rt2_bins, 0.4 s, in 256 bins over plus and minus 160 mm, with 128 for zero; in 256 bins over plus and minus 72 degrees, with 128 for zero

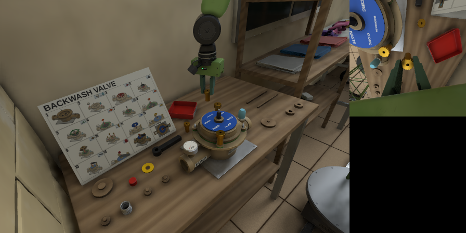R 824 -89 167, -1 1 -100, 86 -52 -1, 26. Base. Camera 911 567 529, 7 -82 -57, -99 -1 -11

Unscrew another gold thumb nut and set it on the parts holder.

0 141 109 77 127 128 66 210 128 128 128
